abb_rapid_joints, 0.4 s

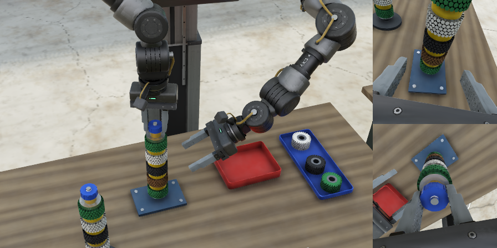R joints 112 12 -132 100 -50 15 -169, 526 -143 1030, 0 0 -100, -27 -96 0, 35. L joints 71 19 -117 81 -1 15 -115, 526 -51 912, 2 -87 -50, -100 -2 0, 80. Torso joints 846. Camera 1533 -260 1890, -75 15 -64, 19 98 1
T_ROB_R: MoveAbsJ [111.6,11.8,-131.6,100.4,-50.3,14.7,-168.7], vmax, fine, tool0;
T_ROB_R: g_MoveTo 34.8;
T_ROB_L: MoveAbsJ [71.3,18.9,-117.1,81.0,-0.9,15.4,-115.1], vmax, fine, tool0;
T_ROB_L: g_MoveTo 80.0;
Set_torso [845.5];

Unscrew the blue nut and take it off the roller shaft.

T_ROB_R: MoveAbsJ [112.0,11.9,-131.5,100.5,-50.4,15.1,-168.9], vmax, fine, tool0;
T_ROB_R: g_MoveTo 46.8;
T_ROB_L: MoveAbsJ [71.2,19.0,-117.2,81.1,-0.9,15.4,-115.1], vmax, fine, tool0;
